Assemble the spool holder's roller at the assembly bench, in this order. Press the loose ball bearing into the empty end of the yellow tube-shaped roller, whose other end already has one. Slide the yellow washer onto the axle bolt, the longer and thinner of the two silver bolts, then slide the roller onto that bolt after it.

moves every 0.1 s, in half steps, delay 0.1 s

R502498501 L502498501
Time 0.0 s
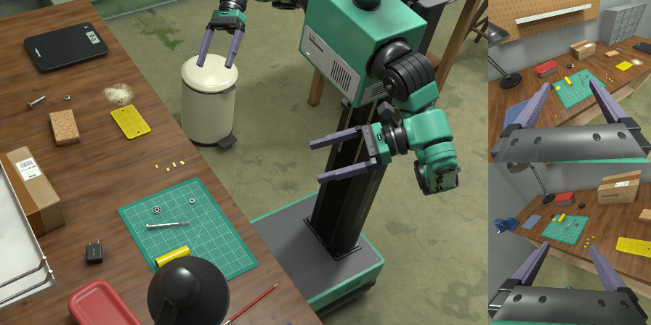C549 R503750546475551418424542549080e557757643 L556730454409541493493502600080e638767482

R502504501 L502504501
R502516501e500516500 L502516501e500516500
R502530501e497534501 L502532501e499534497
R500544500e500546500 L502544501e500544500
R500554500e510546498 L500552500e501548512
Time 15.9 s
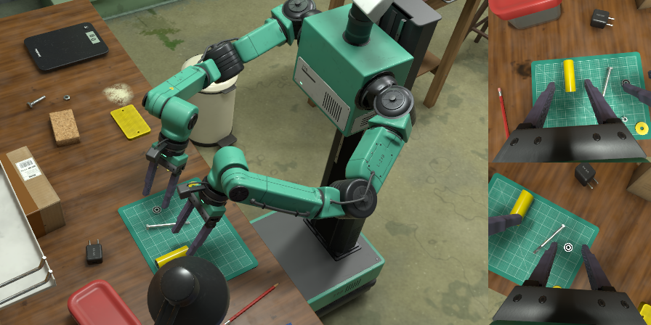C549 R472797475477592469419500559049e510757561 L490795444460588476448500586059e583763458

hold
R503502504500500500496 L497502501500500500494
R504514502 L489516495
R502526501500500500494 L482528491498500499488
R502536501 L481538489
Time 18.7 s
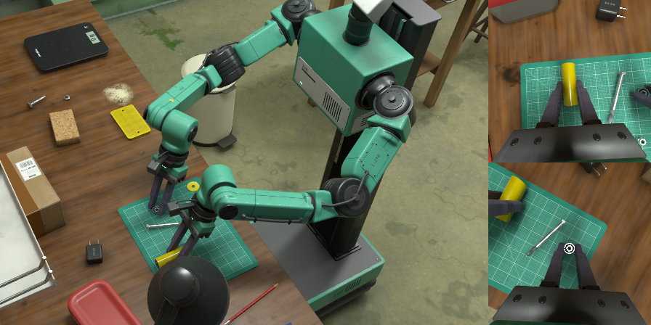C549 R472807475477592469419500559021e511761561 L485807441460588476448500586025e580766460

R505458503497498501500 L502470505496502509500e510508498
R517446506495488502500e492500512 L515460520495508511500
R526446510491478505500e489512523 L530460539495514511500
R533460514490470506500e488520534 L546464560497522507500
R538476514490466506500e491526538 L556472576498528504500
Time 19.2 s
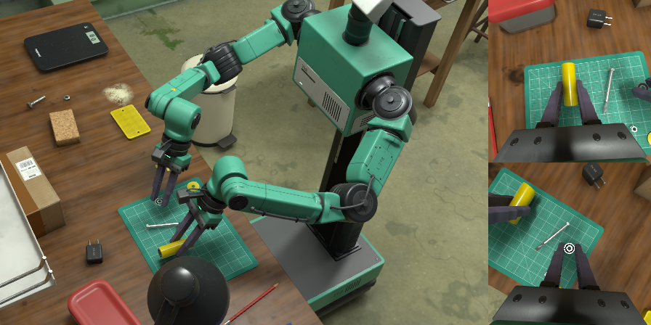C549 R475797475478590463415500552021e509761564 L487800445452584475454500589025e587768458

R540486513488464505500 L562478583500532500500
R540486513488462505500 L563480586501532498500
R540486513488462505500 L563482586502532496500
R540484513488464505500 L562484583503530495500
R540486513488466505500 L558486573502528492500
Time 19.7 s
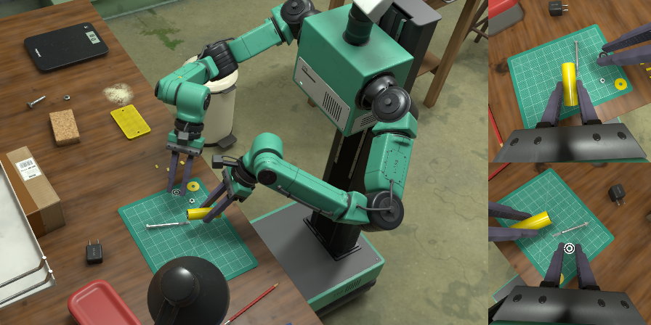C549 R487792478488584447402498518021e507769577 L505793468446583490482500598025e603769453

R542488509488468505500 L548488561502524492500
R542492500492478503500 L534492545501516494500
R539496492496490500500 L524494529502510496500
R532500493 L513496515501506498500
R523500498 L506498505
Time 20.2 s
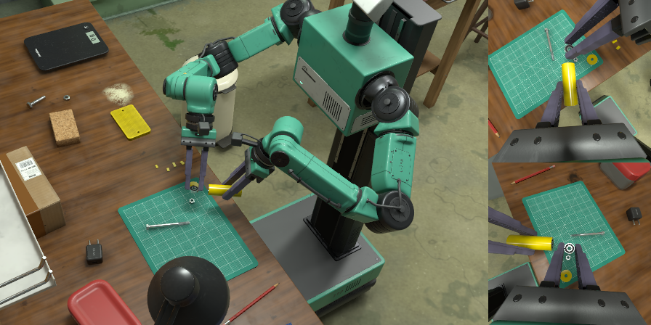C549 R497790479497580440400495499021e508773580 L515791480449586499498500600025e605768452

R514498503
R512498503
hold
R504500502500498500500
R504498502
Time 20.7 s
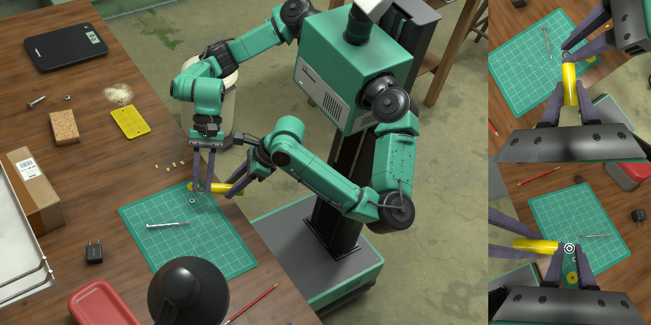C549 R500790479497580440400495499021e508773580 L515791480449586499499500600025e605768452

R504498502
R504498502501500498500 L499496502501500498500
R502500501500500487500 L499492502500500487500
R499502502501500471500 L499488502500500473500
R499506502500500464500 L496486503501500467500
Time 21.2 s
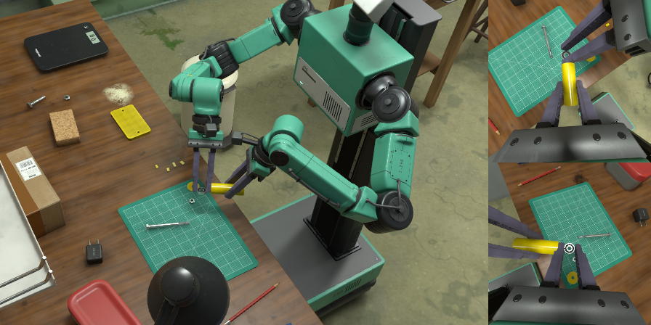C549 R500791478502580440400502499021e508773579 L515790480455589499499500600025e599767453

R501506503500500464500 L498486504501500465500e430470511
R505504503499500466500 L500486504500500464500e436458509
R507504503501500467500 L501484503499500466500e441454511
R508504502501500465500 L499484502501500467500e444452515
R506502501500500464500 L499486502501500467500e446454520
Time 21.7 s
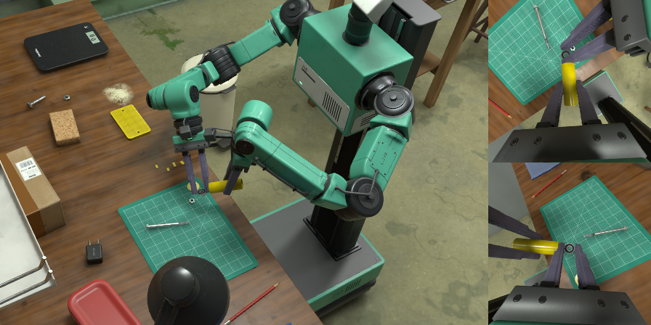C549 R500792479528575440406534499021e510774576 L515787480487599500499500600025e582756456

R505504503500500464500 L497488501501500467500e446452525
R504506502501500465500 L496488503501502467500e449440527
R505506503501500467500 L496488503499500466500e452432530
R505502503500500469500e503496488 L497488501500500469500e455434538
R504502502500500482500e506496483 L498490499500500482500e471458528
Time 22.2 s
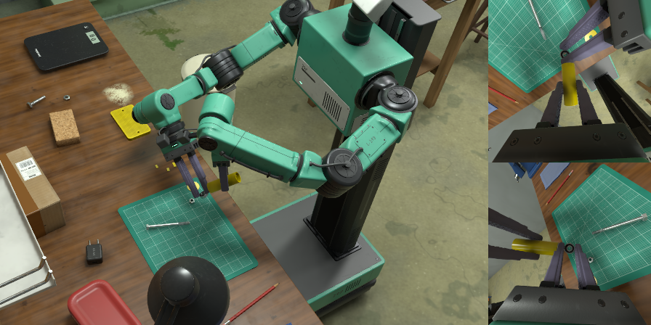C549 R501794479549564441420561499021e511773572 L514784481517599500499500600025e571744462

R500500500501500494500
R502502501 L504498500
hold
R499500502
hold
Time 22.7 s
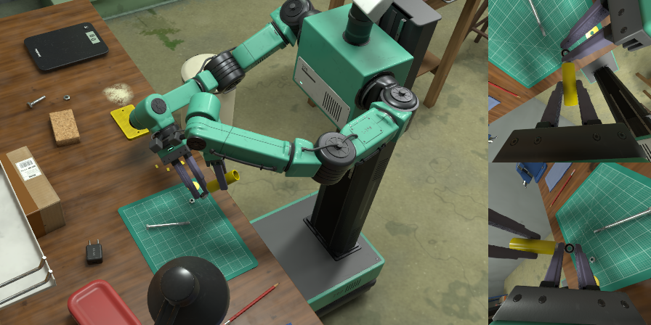C549 R501795478555559441426567499021e512773570 L513783480524597500499500600025e568739465

hold
hold
R505496503
R508494502
R508494502
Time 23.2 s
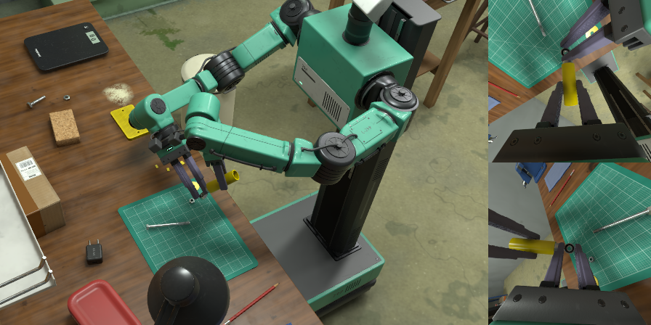C549 R501795479554559441426567499021e512773570 L513783480524597500499500600025e568739465

R508492502
hold
hold
hold
R513490502
R517486502
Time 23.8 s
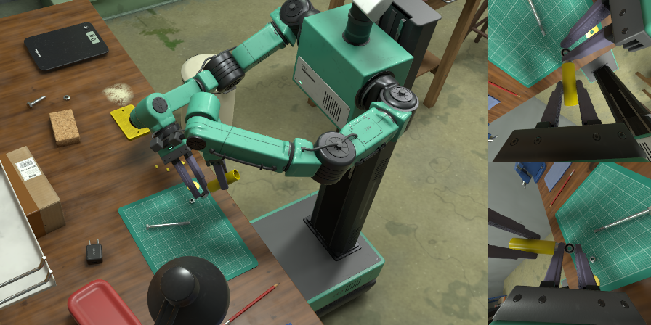C549 R501794479554560441426567500021e512774571 L513783480525597501499500600025e568739465

R520482501
R522480500
R520482501
R515488501
R504496500
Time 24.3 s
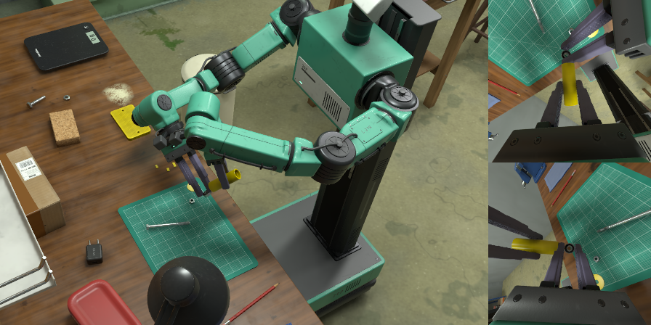C549 R503793479553561441425566501021e512774571 L514782480526596501499500600025e568738465

R498504499
R497504501
hold
hold
hold
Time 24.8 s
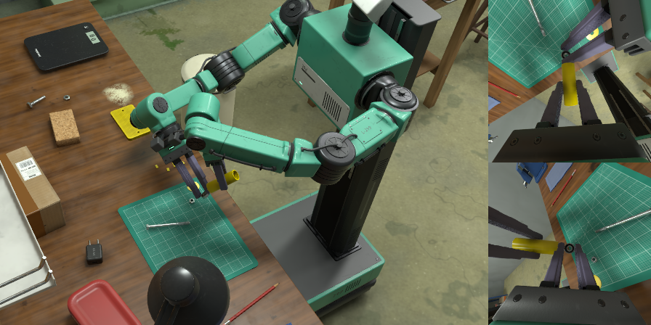C549 R502794479554559441426567499021e512774570 L513783480525597500499500600025e568739465

R492504503
R480510508501502503500 L502500501500498500500
R474500521505506512500 L502500501504490497500
R474488536511510519500 L503502504509480495500e496494505
R473482542512510521500 L502504505513472495500e499490502
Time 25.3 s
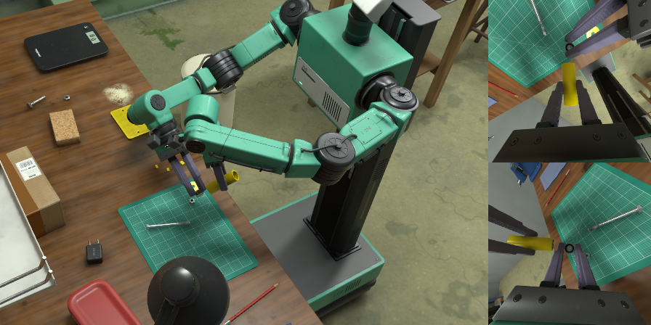C549 R497794482547566441421561505021e510773574 L513784480526596505492497600025e568738465

R475480541512508521500 L502502505514466494500e502492501
R481482531510506516500 L502502505516464494500
R488490521506504510500 L501506503516466494500
R495496511 L501506503514466494500
R500498504502502501500 L498504504515466492500
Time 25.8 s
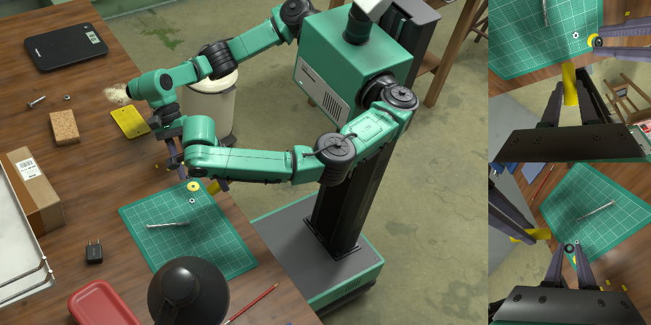C549 R492791489536575444415550513021e508772579 L513785481527593525463486592025e568739464

L500506504517466493500
L501510503516466494500
L502512501514466494500
L500514500514466494500
R502498501 L499514502514466494500
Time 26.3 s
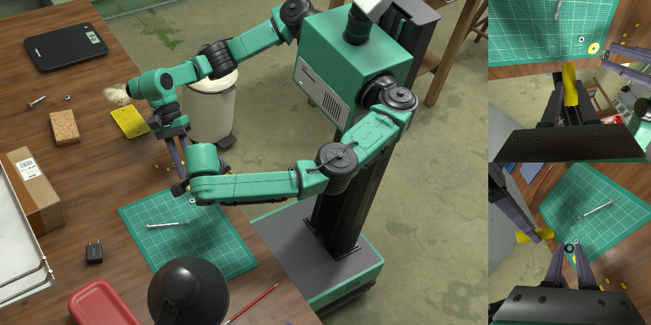C549 R492791490535575444415550514021e507772580 L512788482521586546435477573025e570744462

L499514502516464494500
L499514502516464494500
L498512499516466494500
L498510499515466492500
L498508499515466492500e521514488
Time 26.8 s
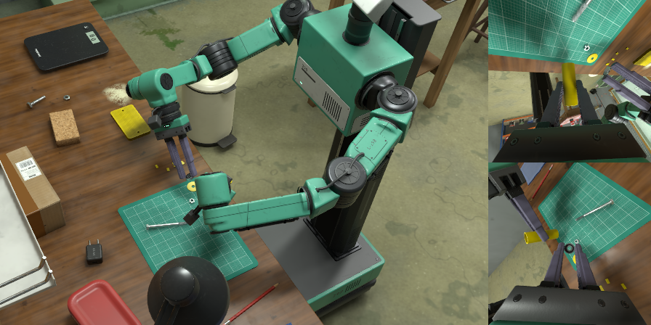C549 R492791489535575444415550514021e507772580 L511792481509577563414473544025e576751459

L498506499514466494500
L498502499516466494500
L498500499516466494500
L497500496516466494500
L497502496514466494500
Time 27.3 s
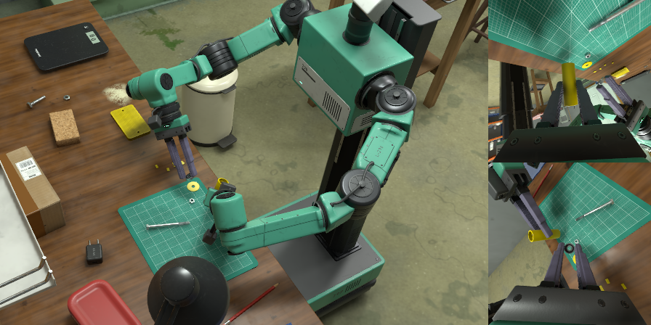C549 R492791489535575444415551514021e507771580 L509793480489566574403476508025e586756454

L496502498515466492500
L496500498517466493500
R504498502499500502500 L497502496516466494500
R510496498502502505500 L497502496514464494500
R516494494505506512500 L496502498514464494500
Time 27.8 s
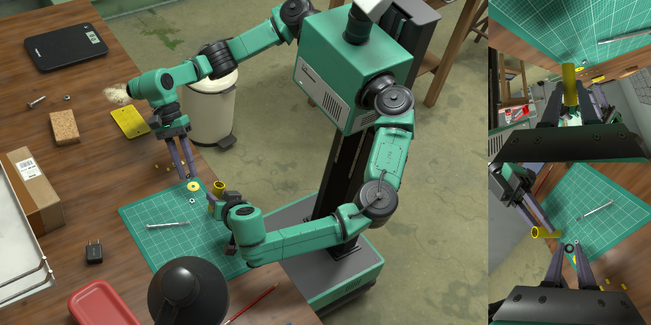C549 R492791489534576444414549515021e507772580 L508794479469557576405484473025e598760451

R527490491509508518500 L496502498516466494500
R532490489514510522500 L497502496516466494500
R536488486515512525500 L497504496517466493500
R536486486515512525500 L497504496514466494500
R536486486515512525500 L497504496512472495500
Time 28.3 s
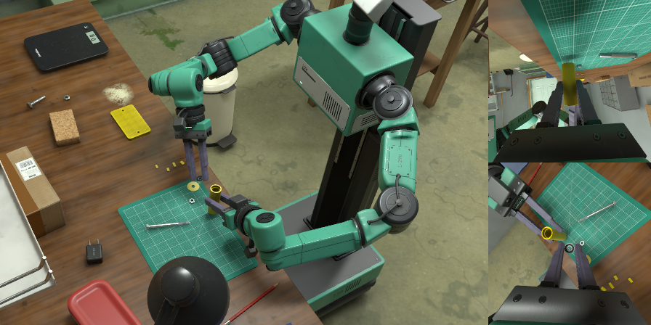C549 R499789486514586451409531526021e507770579 L507796478450549571416495446025e607762450

R536484486515512525500 L499508497511478496500
R535486488514512527500 L500514500
R532486489513512524500 L501516503503496499500
R526488493511510519500 L499510502
R518490495507506512500 L501504503498500499500
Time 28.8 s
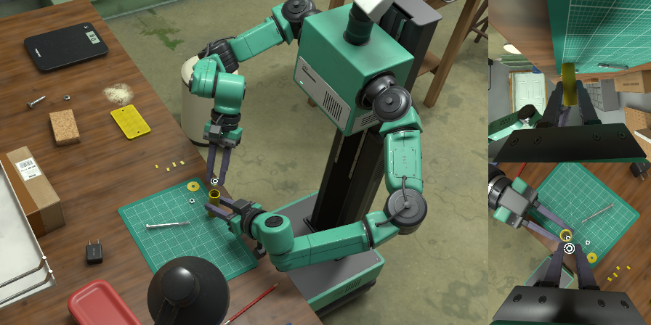C549 R509785482487592463408504540021e508762568 L507798477442546567424501435025e612763450

R507494499504502506500
hold
R498500504500500500500 L501504503498500499500
hold
hold
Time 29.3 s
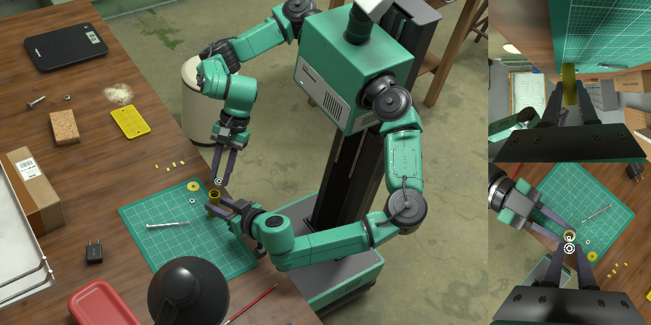C549 R510785481484592465409500541021e508761567 L506798477442546567425500434025e612763450

hold
hold
R501498503
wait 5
R500500500
hold
hold
hold
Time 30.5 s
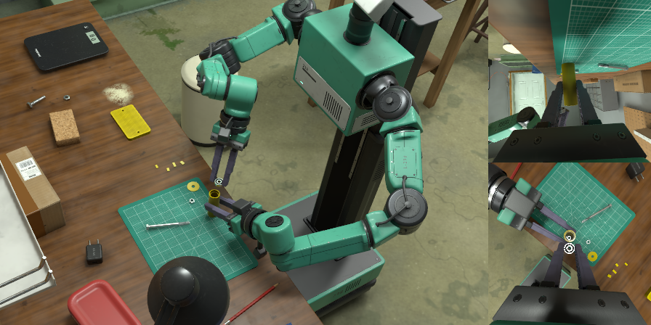C549 R510785481484592465409500541021e508761566 L506798477442546567425500434025e612763450

R497502496505500498500
R495504488509500495500
R494504481512500495500
R493502479513500495500
R493502483511500496500
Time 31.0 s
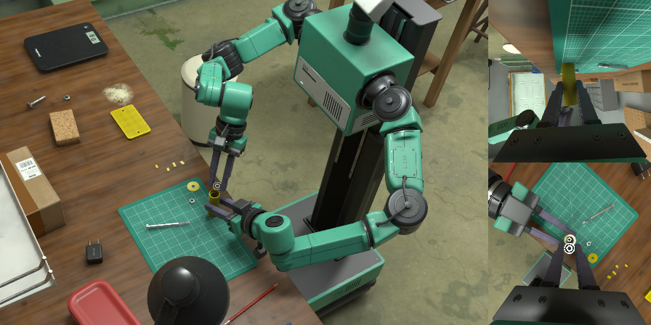C549 R508786477488596473409500541021e511757560 L506798477442546567425500434025e612763450

R495504488
R496506494
R498508499
R500506500
R498502499
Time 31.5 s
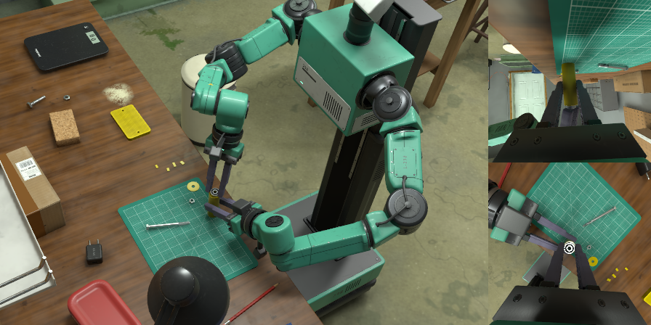C549 R508787475489596475409500541021e512755558 L506798477442546567425500434025e612763450

R497502496
hold
R497504496
R495504496
R495504496494500504500
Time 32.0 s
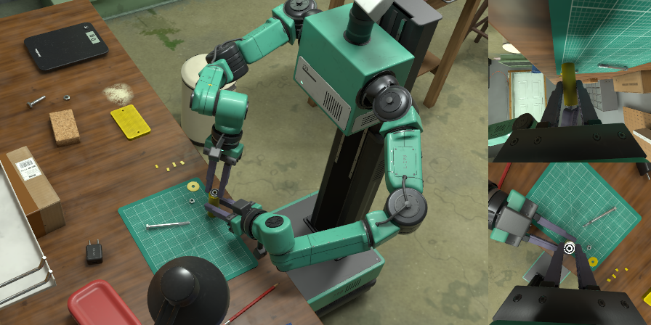C549 R507787475489596475409500541021e512755557 L506798477442546567425501434025e612763450

R497502496486500506500
R498504499483500507500
R499504502486500506500e494528522
R499506502491500505500
R501506503
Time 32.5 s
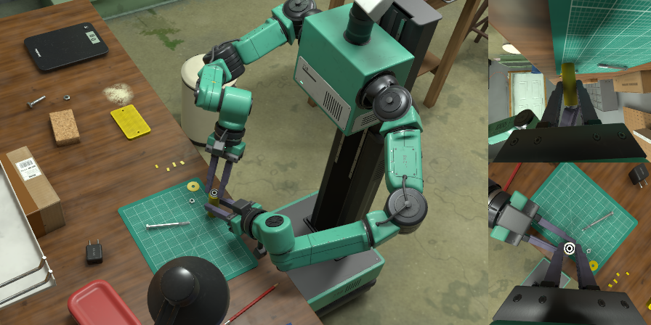C549 R507787474484592465409500541021e511759561 L506798477442546567425500434025e612763450

hold
hold
R501502503
R501500503501500498510
hold
hold
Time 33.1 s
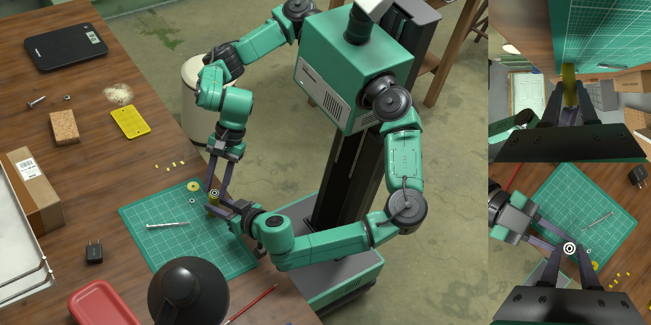C549 R507788474484592465409500541031e510760562 L506798477442546567425500434025e612763450

hold
R499496502
R498490499
R498484495
R499488497
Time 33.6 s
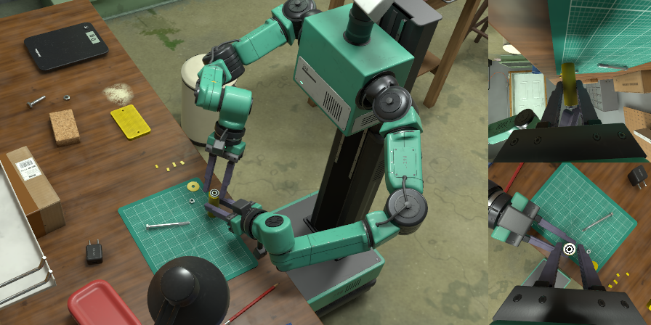C549 R507787474484592465409500541031e511760562 L506798477442546567425500434025e612763450

hold
hold
R501498503500500500483
hold
hold
hold
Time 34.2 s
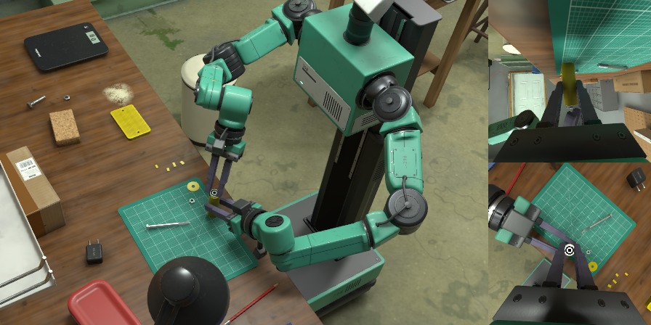C549 R507786473485593465409500541014e511759561 L506798477442546567425500434025e612763450

R499502502
R499508502
R500514504
R500514504
R500520504500500500500
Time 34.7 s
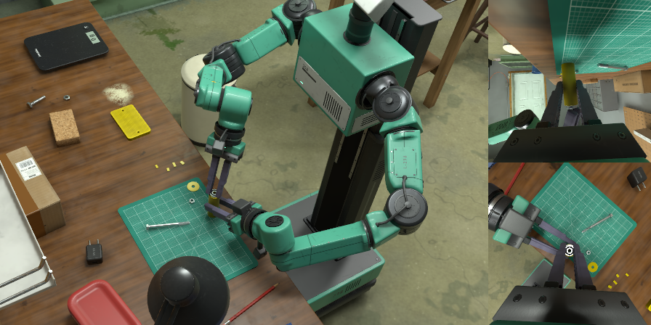C549 R507787473484592465409500541014e511759561 L506798477442547567425500434025e612763450

R499522502
R499520502
hold
hold
hold
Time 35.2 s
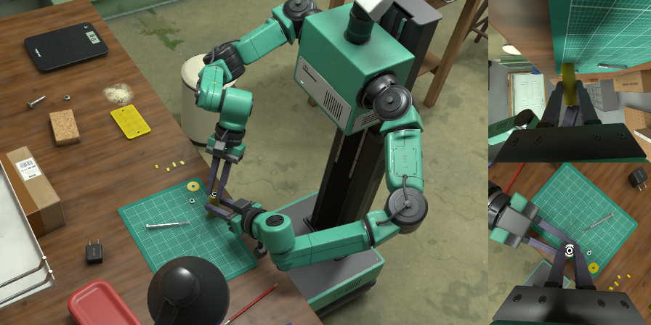C549 R507788474484592464409500541014e511760562 L506798477441547566425499434025e612763450

R499502502503502499503 L501500503
R497486505503502499513 L501498503500502500525
R485474522501506498500
R474476545500510500512 L504496502
R461504566500514500500 L512486495
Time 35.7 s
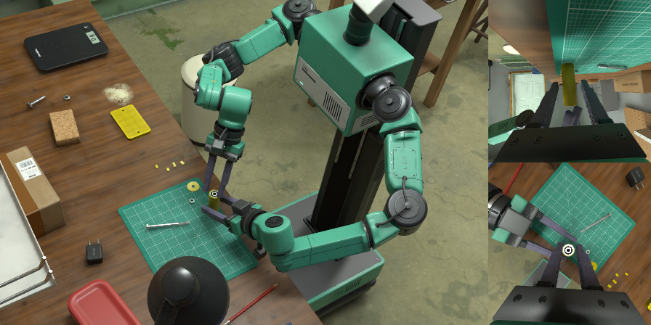C549 R505785476483592465410500544037e509759564 L506799476442547567424500435050e613763450

R456534577501516498510 L522474482
R455550574501516498500 L529464467497502501500
R460552563502514501500e494536557 L531462459492508503500
R476546540502510501500 L515474469484516506500
R491536518 L494490484477522507500
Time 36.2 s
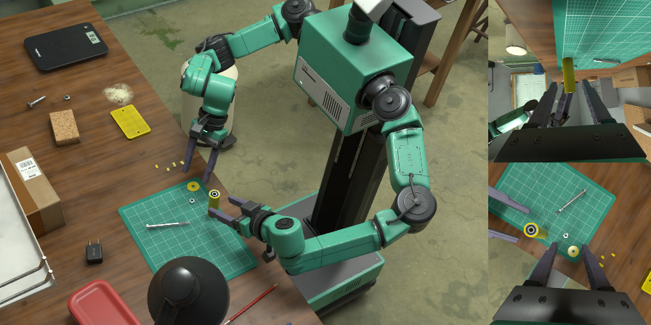C549 R494795493479592468417500555048e505767580 L512791469444549567422496437050e615759449

R497522507 L484498492474524507500
L483500494474524507500
L486500493473524509500
L486498493473524509500
L484498492473524509500
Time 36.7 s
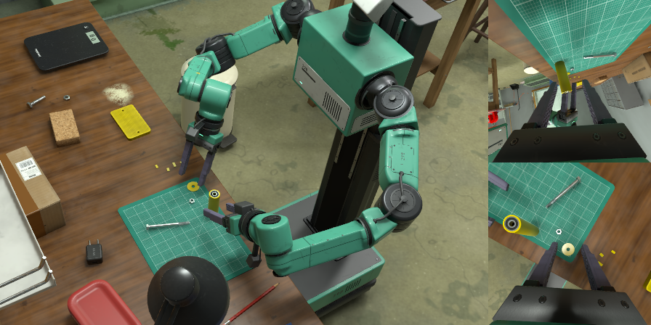C549 R493799494479593469417500556048e506769581 L509791466453559566412479457050e606758449

L484500492473526509500
L484500492473524509500
L483498489473524509500
L483498489471524508500
L485498490471524508500
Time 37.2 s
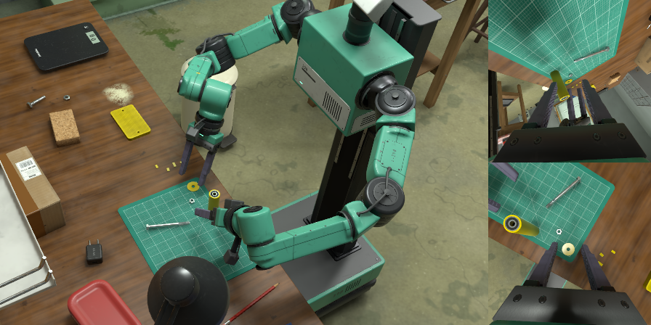C549 R493799494479593469417500556048e506768581 L504791462463572559408463488050e593754451

L484498492473524509500
L482498491474524507500
L482500491474524507500
L480498495473524509500
L479498497472524511500
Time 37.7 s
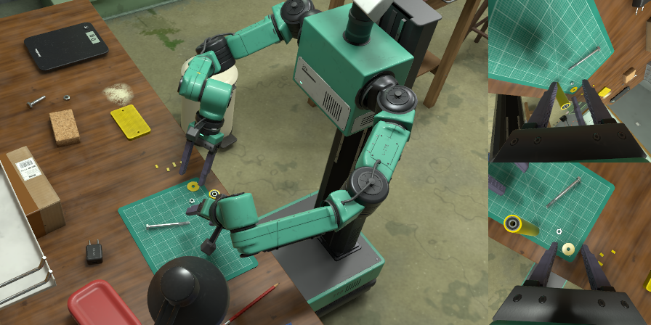C549 R493799494479593469417500556048e506768581 L499791460469582549411457516050e586750453

L477500498473524509497
L475500501473524509500
L474500503473524509500
L473500505473524509500
L471500506473524509500
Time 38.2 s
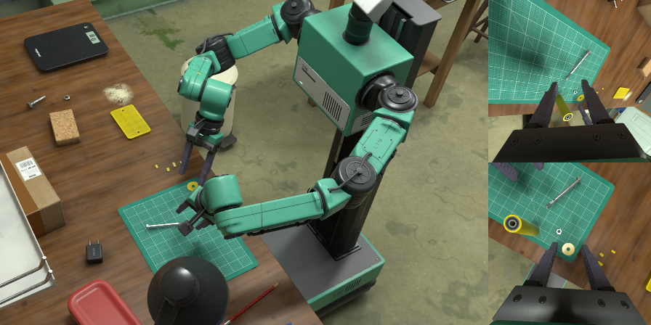C549 R493799494479593469417500556048e506768581 L492791459472589535422457546047e579747456

L471500506473524509500
L471500506473524509497
L471500506475524510500
L471500508475524510500
L470498507473524509500
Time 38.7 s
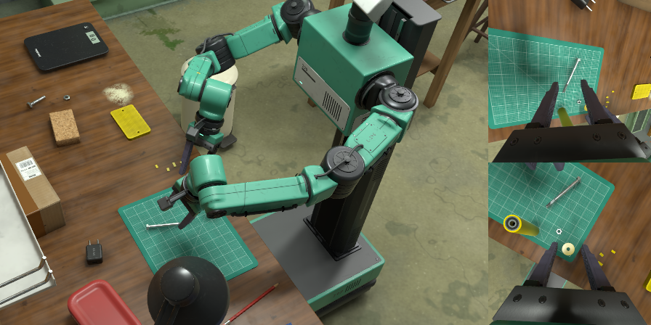C549 R493799494479593469417500556048e506768581 L483792460470594518441467574044e572743461

L471498506473524509500
L470498507473524509500
L470498507473524509497
L471498506473524509500
L471500506474524512500
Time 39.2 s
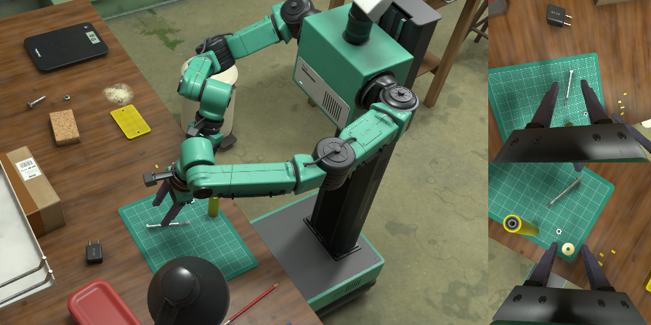C549 R493799494479593469417500556048e506768581 L475792461465594504460482590044e568742465

L470506507475524510500
L474514507478522509500
L484524506484514506500
L494530504492506503500
L499522502
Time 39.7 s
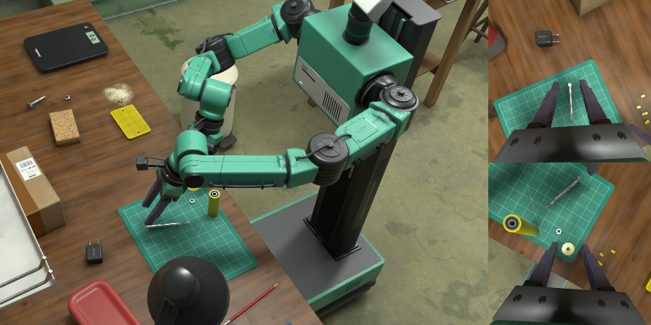C549 R493799495479593469417500556048e506768581 L467796463458590492480500598041e565743467

hold
hold
hold
hold
hold
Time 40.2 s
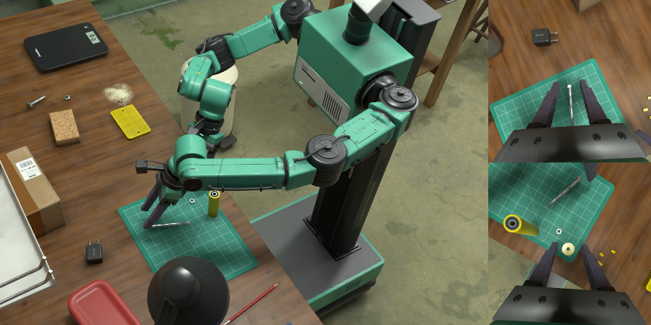C549 R493799495479593469417500556048e506768581 L467798463457590491480500598041e565744467

hold
L504498500
hold
L504498500
hold
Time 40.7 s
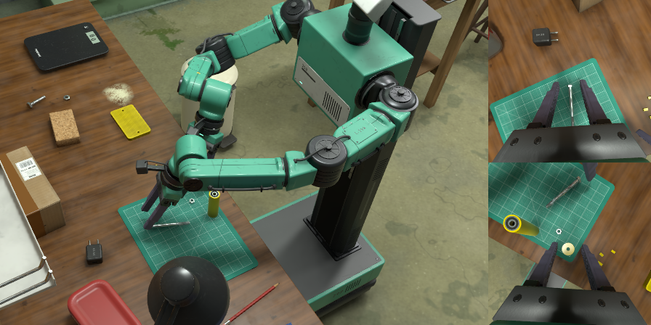C549 R493799495479593469417500556048e506768581 L467798462457590491480500598041e566744467

hold
R504516502500500500497 L502514501500502500493
R504534502 L502528501500502500489
R504538502 L502532501
R502530501 L503528499
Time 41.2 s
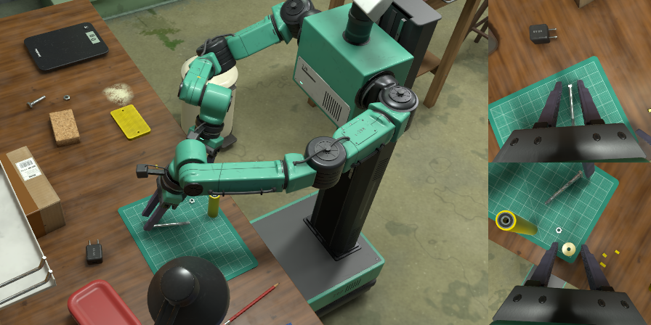C549 R493804495479593469417500556045e506770582 L467802462457590492481500598030e565745467

R502522501 L504522500
R502514501 L504516502
R504506502
hold
L502498501
